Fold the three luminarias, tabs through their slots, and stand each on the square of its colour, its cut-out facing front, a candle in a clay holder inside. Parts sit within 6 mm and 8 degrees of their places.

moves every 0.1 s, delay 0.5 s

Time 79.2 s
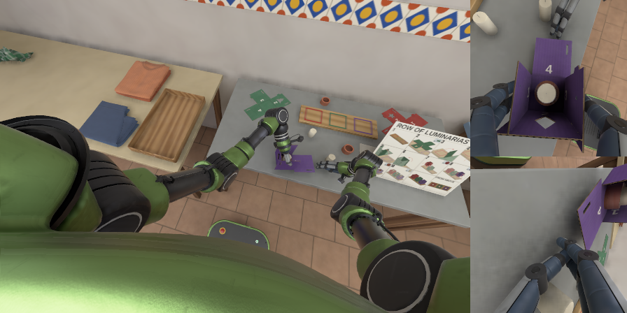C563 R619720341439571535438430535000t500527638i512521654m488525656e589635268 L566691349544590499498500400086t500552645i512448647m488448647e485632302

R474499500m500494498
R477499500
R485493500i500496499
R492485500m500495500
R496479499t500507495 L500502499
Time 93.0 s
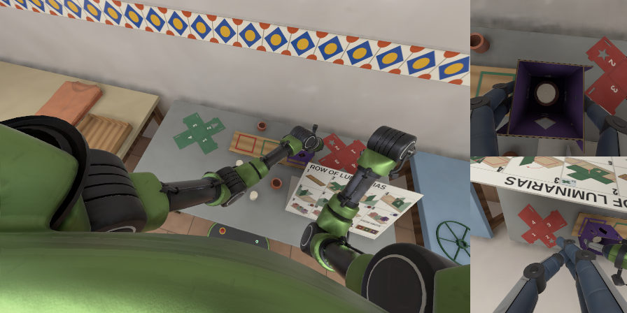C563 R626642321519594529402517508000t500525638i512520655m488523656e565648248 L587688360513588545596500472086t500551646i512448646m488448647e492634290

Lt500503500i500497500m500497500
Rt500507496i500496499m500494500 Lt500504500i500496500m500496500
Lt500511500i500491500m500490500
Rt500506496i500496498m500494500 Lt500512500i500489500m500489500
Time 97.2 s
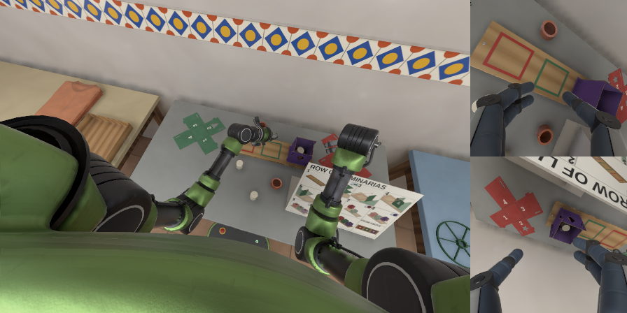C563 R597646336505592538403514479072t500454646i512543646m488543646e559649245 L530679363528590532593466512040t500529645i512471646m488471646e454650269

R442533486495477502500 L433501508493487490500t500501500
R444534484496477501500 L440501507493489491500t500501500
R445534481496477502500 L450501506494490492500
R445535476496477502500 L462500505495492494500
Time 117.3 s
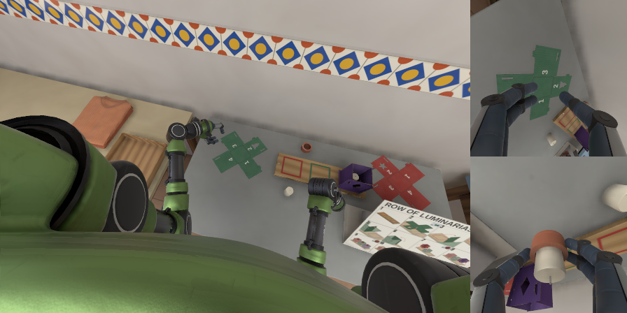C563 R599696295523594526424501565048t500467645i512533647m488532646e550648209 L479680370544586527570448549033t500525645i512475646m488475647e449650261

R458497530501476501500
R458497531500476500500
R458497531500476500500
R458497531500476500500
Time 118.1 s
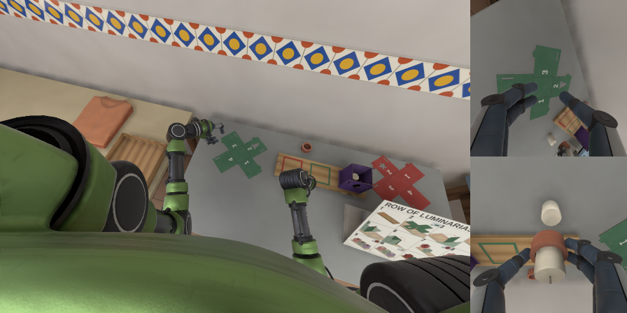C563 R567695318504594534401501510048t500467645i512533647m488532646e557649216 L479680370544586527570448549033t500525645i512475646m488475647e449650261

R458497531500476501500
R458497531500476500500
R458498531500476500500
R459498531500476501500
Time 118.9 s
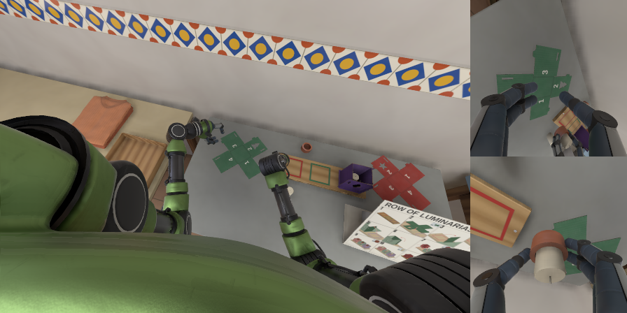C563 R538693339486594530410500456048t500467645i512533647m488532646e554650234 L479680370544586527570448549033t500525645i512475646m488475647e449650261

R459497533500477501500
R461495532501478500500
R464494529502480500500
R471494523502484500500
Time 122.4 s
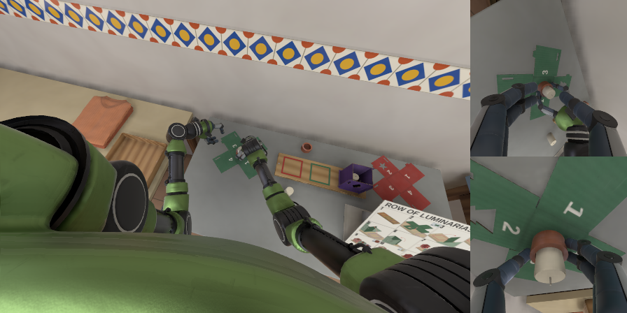C563 R508715366469594514458500409048t500467645i512533647m488532646e545644262 L479680370544585527570448549033t500525645i512475646m488475647e449650260

Rt500488490i500514490m500514490
Rt500494495
Rt500504503i500495503m500495503
R500499499499499497500t500513509i500487508m500487508
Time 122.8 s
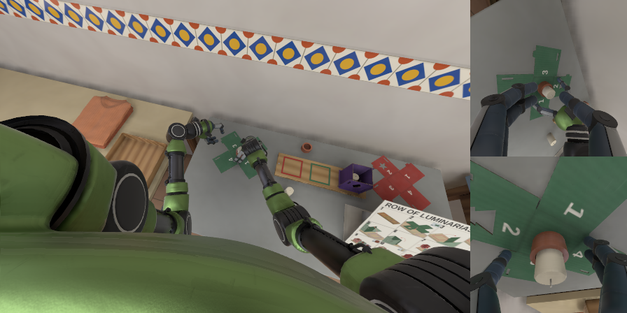C563 R508716366469594514458500409126t500414639i512581642m488582642e545644261 L479680370544585527570448549033t500525645i512475646m488475647e449650260

R500499499498498494500t500512509i500487509m500487509
R500500499496495490500t500510507i500490507m500495503
R500501498495494486500i500496503m500496503
R499501498494492483500i500497501
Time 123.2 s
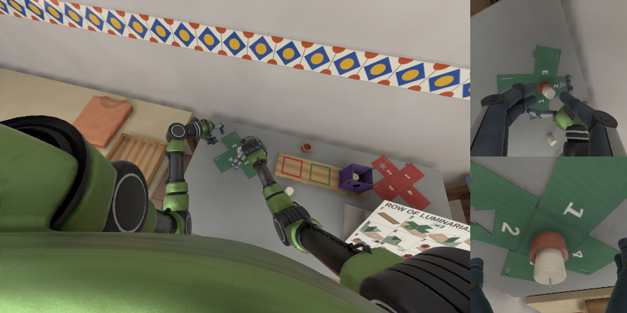C563 R508716366469594514458500409126t500399628i512601630m488600630e545644262 L479680370544585527570448549033t500525645i512475646m488475647e449650260

R499501497493492482500
R500501498494493484500
R500502498495495487500
R500505498497497492500
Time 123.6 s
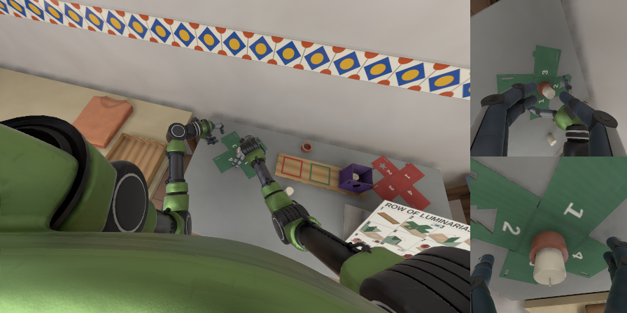C563 R508716366476596511461500408126t500411637i512588639m488588638e543642264 L479680370544585527570448549033t500525645i512475646m488475647e449650260

R500508498
R500511498
R501512499500500499500
R501508499
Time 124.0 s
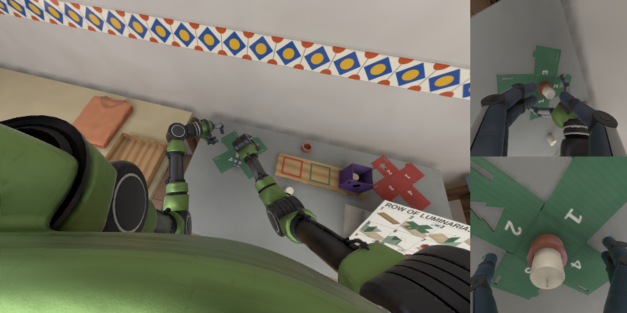C563 R508717365494600502470500405126t500413638i512585639m488586639e538639270 L479680370544585527570448549033t500525645i512475646m488475647e449650260

R501504499
R506504496
R513503495i500499501
R520503493m500498500
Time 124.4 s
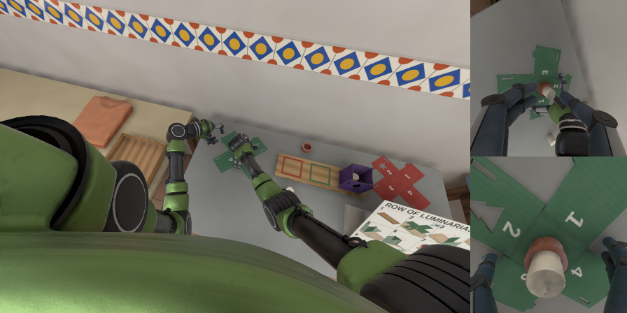C563 R508720364500600500471500404126t500413638i512586639m488586640e536637272 L479680370544585527570448549033t500525645i512475646m488475647e449650260

R525503491t500502501i500499502m500497501
R525503490i500498502
R522503491t500503501m500497502
R514503493i500496502m500497502
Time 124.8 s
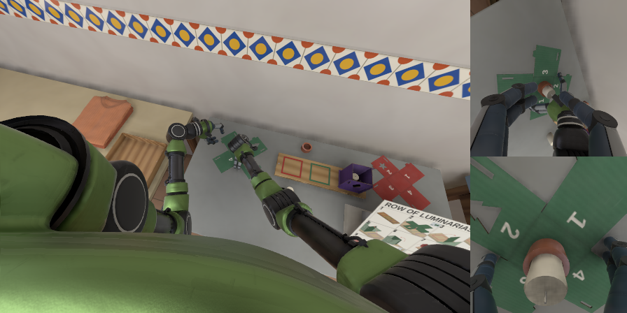C563 R509721365500600500471500404126t500412638i512587638m488588639e537638273 L479680370544585527570448549033t500525645i512475646m488475647e449650261

R508503496
Rt500503502i500495503m500497502
Rt500502501i500494503
Rt500504502i500492504m500496502
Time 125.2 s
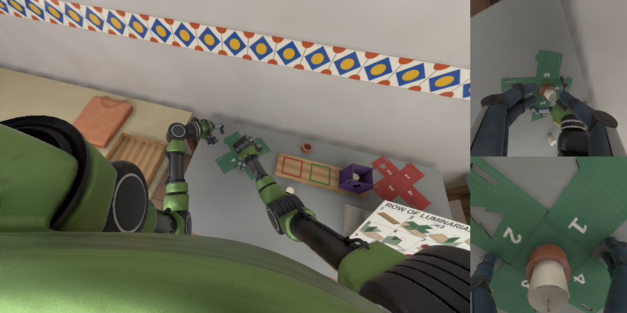C563 R516721363500600500471500404126t500412637i512588638m488587638e541641268 L479680370544585527570448549033t500525645i512475646m488475647e449650260

hold
hold
hold
B498500500
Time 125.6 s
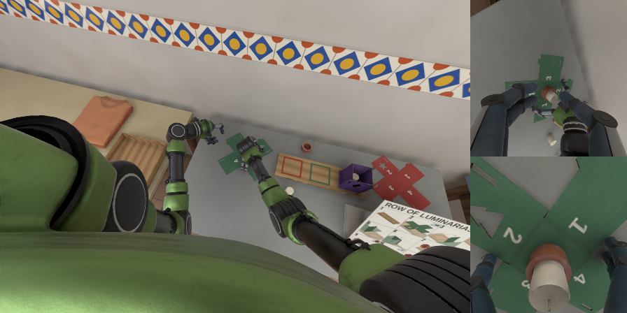C563 R518721362500600500471500404126t500412637i512588638m488587639e542641267 L479680370544585527570448549033t500525645i512475646m488475647e450650260

B491501500
B481502500
B471503500
Ri500497502 B462504500
B454505500
B446506500
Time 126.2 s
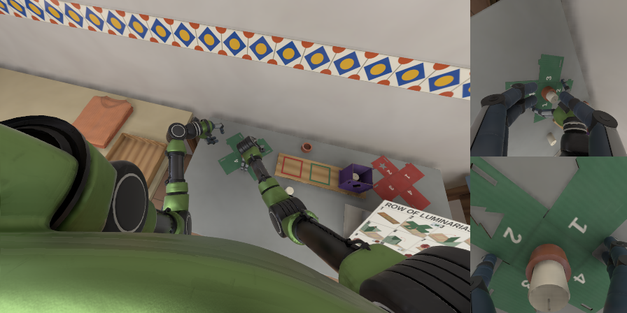C563 R518721362500600500471500404126t500412637i512587639m488586639e542641267 L479680370544585527570448549033t500525645i512475646m488475647e449650260

B440506500
B436506500
B433507501
B431507501
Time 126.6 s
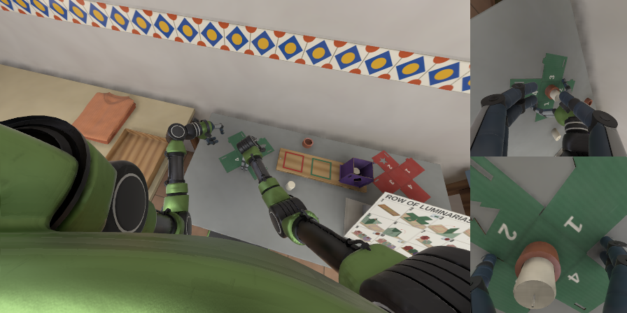C564 R518720361500600499471499404126t500412637i512583641m488584640e541641266 L478680369544586527570448550033t500525645i512475646m488475647e449650258

B431507500
B432507500
B434507500
B438506500
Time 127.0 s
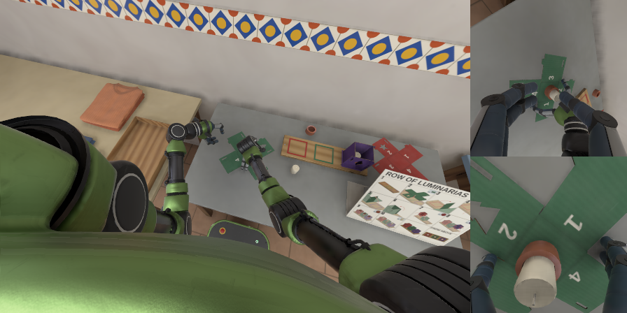C563 R518720362500600499471499404126t500413637i512583641m488584640e540641264 L479680369544585527570448549033t500525645i512475646m488475647e448650256

B444506500
B451505500
Rt500503502i500497501 B458504500
B467504500
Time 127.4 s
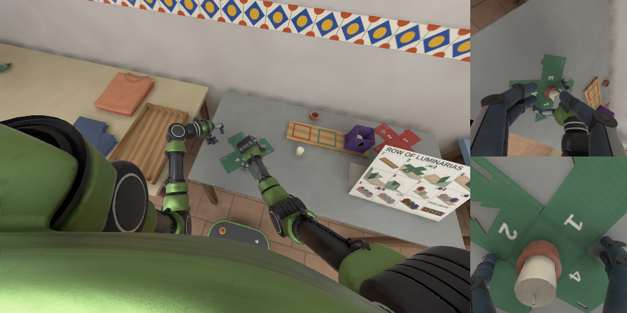C563 R518720363500600499471499404126t500413638i512583641m488584640e542641268 L479680370544585527570448549033t500525645i512475646m488475647e449650261

B477503500
B487501500
hold
hold
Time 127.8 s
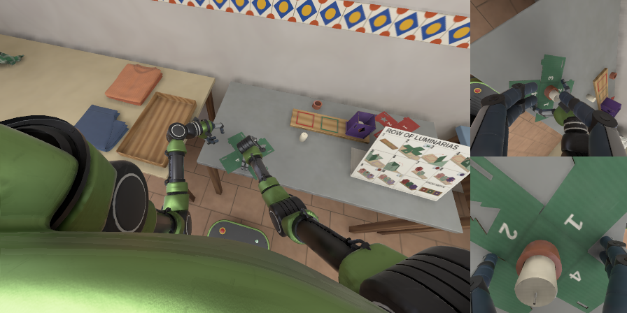C563 R519720363500600499471499404126t500414638i512583641m488584640e541641267 L479680371544585527570448549033t500525645i512475646m488475647e449650260

hold
hold
hold
R503499498500503500500t500503502i500499501m500499501
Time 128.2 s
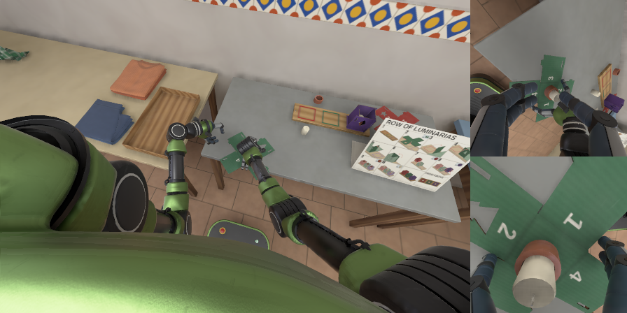C563 R519721363501600501471501404126t500413638i512580642m488583640e542641268 L479680371545585527570448549033t500525645i512475646m488475647e450650262

R507499498500507500500t500502502
R513499496500512501500t500503502i500501500
R518500495499516501500t500504502i500497501m500497501
R522500493499519501500i500497502m500498501 L501499499
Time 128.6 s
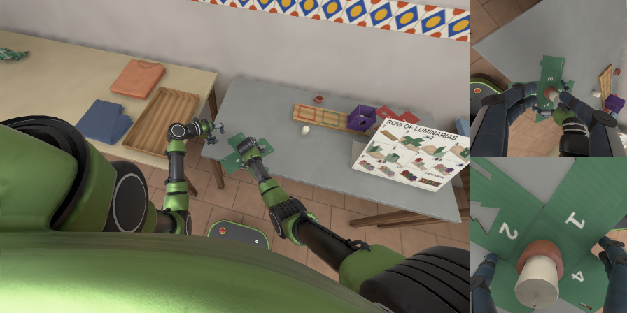C563 R518721362501600501471502404126t500414638i512581642m488583640e541641266 L479680370544586527570448549033t500525645i512475646m488475647e449650260

R524501492498521501500t500502501i500498501m500499500
R525501492498523501500t500501501i500500501m500501500
R526501492498524501500t500500501
R526501492499524500500t500501500m500501500
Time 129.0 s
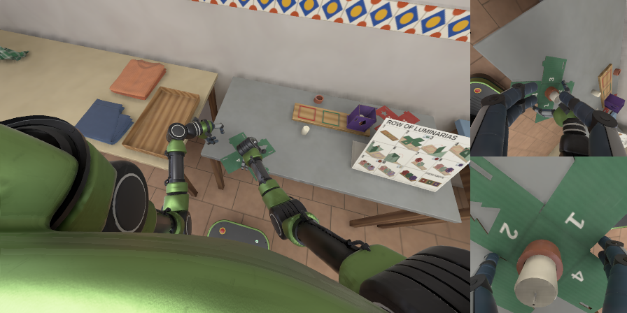C563 R521721362501600502463502407126t500415639i512581642m488583641e543642265 L479680370544585527570448549033t500525645i512475646m488475647e449650260

R525501492499524500500t500501500i500504497m500502499
R525501492499524500500t500502501i500499500m500498501
R525501492499524500500
R525501492499524500500t500499500i500501500m500498501
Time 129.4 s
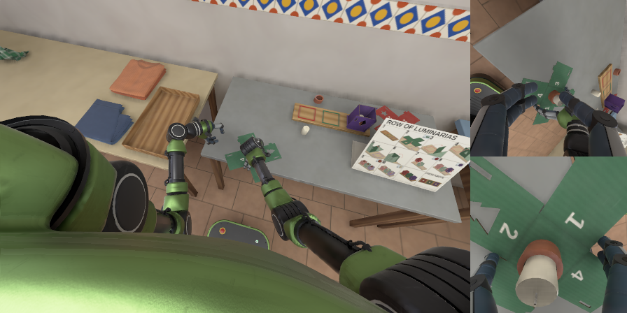C563 R528721360500600501442501419126t500414639i512581643m488582641e544642265 L479680370544585527570448549033t500525645i512475646m488475647e449650261

R525502492499524500500t500502501i500498501m500496502
R525502492500524500500t500502501
R525501492500524500500t500501500i500500499m500499500
R526502492500524500500t500502501i500494503m500496502
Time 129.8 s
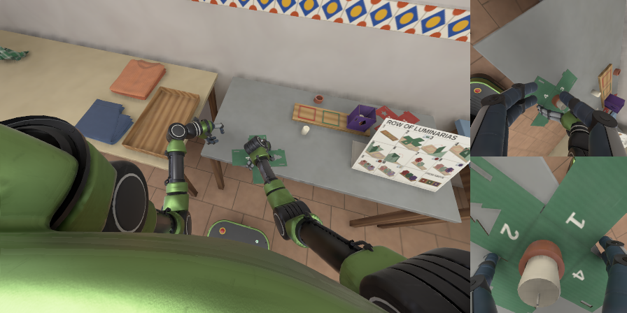C563 R536721358500600501422501438126t500414639i512582642m488587639e545642266 L479680370544585527570448549033t500525645i512475646m488475647e449650261

R525502492499524500500
R525502492499524500500
R525502492499524499500
R525502492500524499500
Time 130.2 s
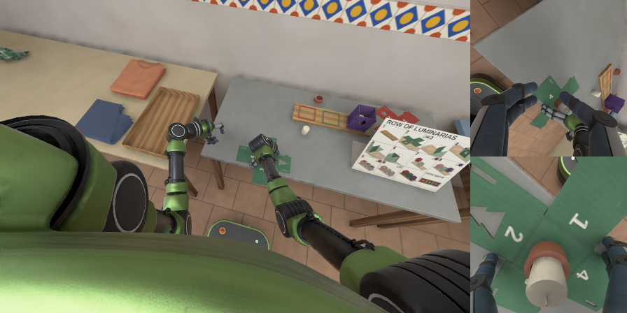C563 R544720356500600501408500461126t500414639i512585640m488586640e547642267 L479680370544585527570448549033t500525645i512475646m488475647e449650261

R525502493500524500500i500495503
R525502493500524500500t500501501
R525502493500523500500
R523502493499522500500
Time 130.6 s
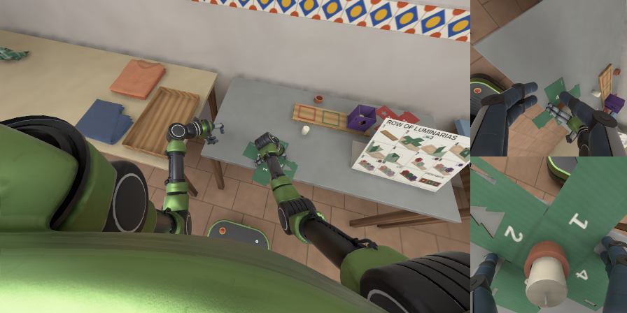C563 R551720354499600500401500484126t500414639i512585640m488585640e549641268 L479680370544585527570448549033t500525645i512475646m488475647e449650261

R520502493499520500500
R517502494499516500500
R513503495500512499500
hold
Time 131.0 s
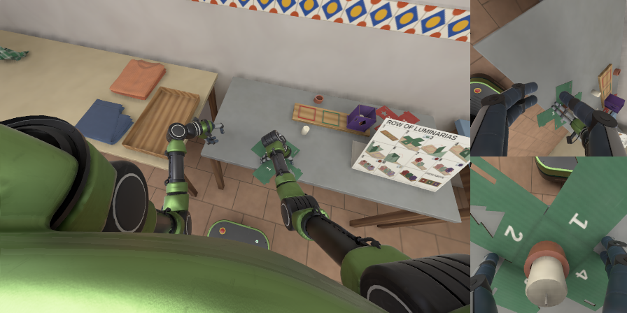C563 R559720352500600501401499512126t500414639i512585641m488585640e551640271 L479680370544585527570448549033t500525645i512475646m488475647e449650261

hold
hold
hold
R501494498t500499499i500497501m500500501 L507502494500501500500
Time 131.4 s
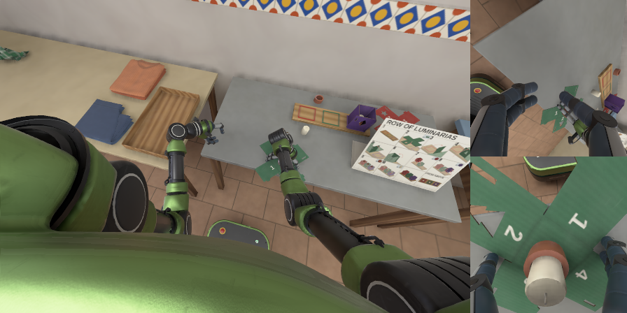C563 R566720350500600500406500535126t500414639i512584641m488584640e554639273 L479680370544585527570448549033t500525645i512475646m488475647e449650260

R501484498t500492495i500506496m500507496 L513506489
R501470498t500485489i500515490m500515490 L523510480501503500500
R500460498500501501500t500484488i500519487m500517488 L531514473501504500500
R501460496502502503500 L540518466501505500500
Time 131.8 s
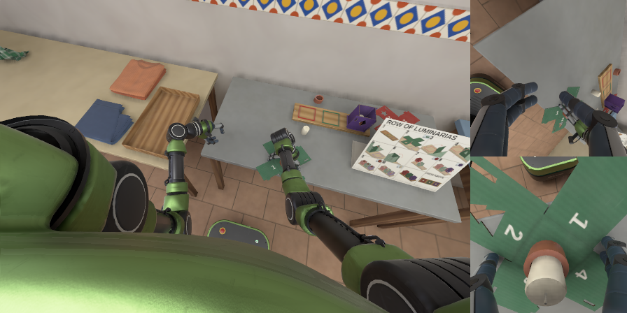C563 R568720350500600501408500540126t500415639i512585641m488584640e554639274 L479680370544585527570448549033t500525645i512475646m488475647e449650261

R502466494504504505500 L546522462501505500500
R505479489506506509500 L550525460501506500500
R506489486509508513500 L551527459501506500500
R508496483511510515500m500501499 L551527460501506499500
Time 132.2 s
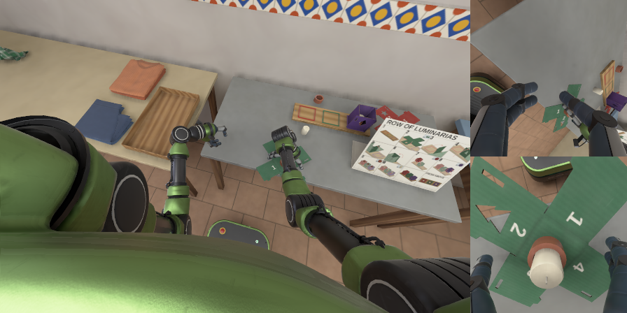C563 R568714349500600500408500540126t500405633i512593636m488593635e554640272 L483682366545585526571448548033t500525645i512475646m488476647e449650257

R508498483512511516500 L551527460501506499500
R507499482512511516500 L552526461501506499500
R507499482512511517500 L551526463501506500500
R507499482512511517500 L547524467501506500500
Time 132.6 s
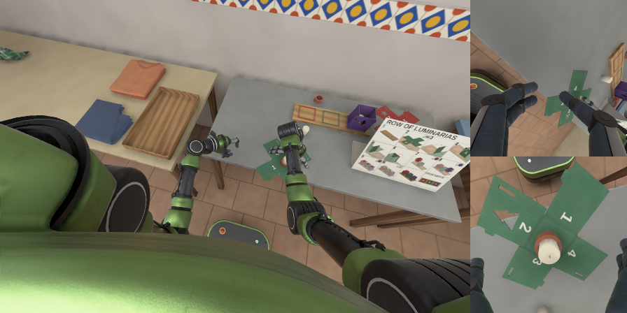C563 R569704347491599507412489545126t500399628i512602629m488601629e556643264 L501691352546585524574448542033t500525645i512475646m488476647e447649246

R507499483512511516500 L542520472501505500500
R507499483512511516500 L533515479501504499500
R508499484512511516500 L524511485500503499500
R508499486511510515500 L513506491
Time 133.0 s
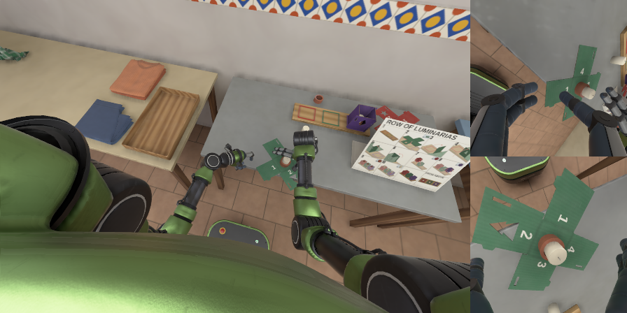C563 R570703342477595521421469552126t500399628i512602629m488601629e558646256 L516699341548585522577448537033t500525645i512475646m488476647e442649243

R508499488510510514500 L506502495
R506499491508508511500
R505500493506506508500
R503499496504503505500
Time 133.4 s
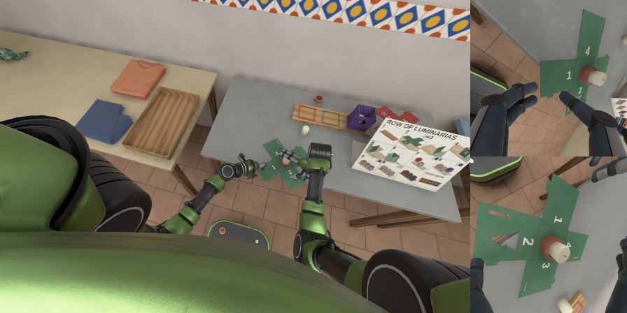C563 R573703337462583540438445556126t500399628i512602629m488601629e559649241 L531707331549585520579447532033t500525645i512475646m488476647e439649247

hold
R500499499
hold
hold
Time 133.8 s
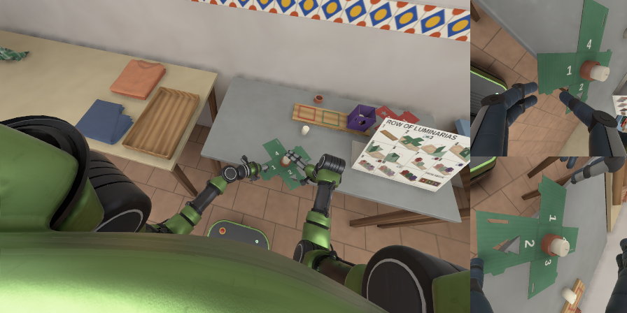C563 R575702334456573551451432555126t500399628i512602629m488601629e558650236 L532707330549585519579447531033t500525645i512475646m488476647e439649248

Rt500504504i500497503m500497503
Rt500532521i500479515m500480515
Rt500567528i500442528m500443527
Rt500596518i500423525m500424524
Rt500607489i500430514m500430513
Rt500582476
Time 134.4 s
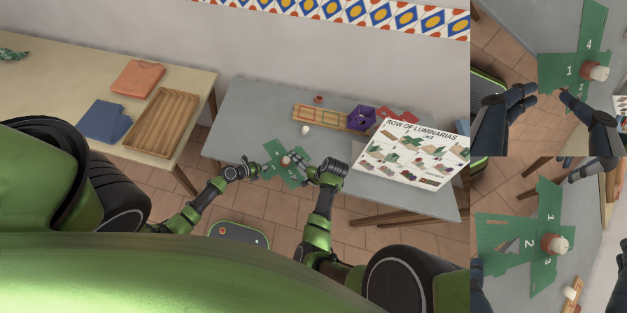C563 R576702333454571554455429554126t500399628i512602629m488601629e557650234 L532707330549585519579447532033t500525645i512475646m488476647e439649248

Rm500479499
Ri500494499m500490499
Rt500516489i500492499m500490499
R499495499t500515489i500491499 L498497498
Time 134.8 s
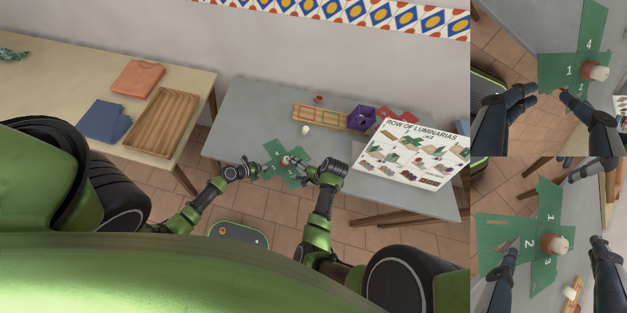C563 R575702333454571554455429554085t500456656i512559654m488558654e557650234 L532707330549585519579447531033t500525645i512475646m488476647e439649248

R499488499t500513490i500490499m500489499 L493493496
R498483502499499497500t500514488m500490499 L486486494501501500500
R497483506498497493500t500515488 L479479491
R495486511497495488500t500516487m500491499 L473473489500502500500
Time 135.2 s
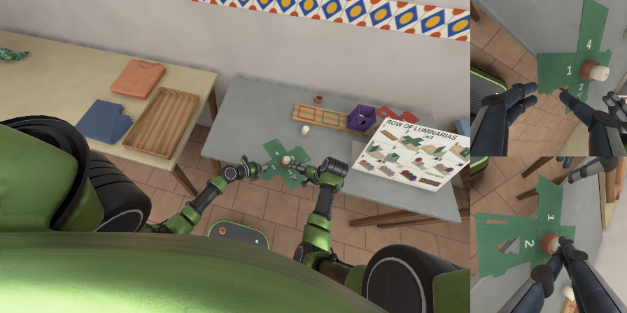C563 R576702333454571554455429554000t500522643i512525658m488525657e557650234 L532707330549585519579447531033t500525645i512475646m488476647e439649248

R493490514496494484500 L467468488500502500500
R492494517496493481500t500516486i500491499m500492499 L465467488500503500500
R492495518496493480500t500515487 L466469489
R492495518496492479500t500514488 L472474490500502500500
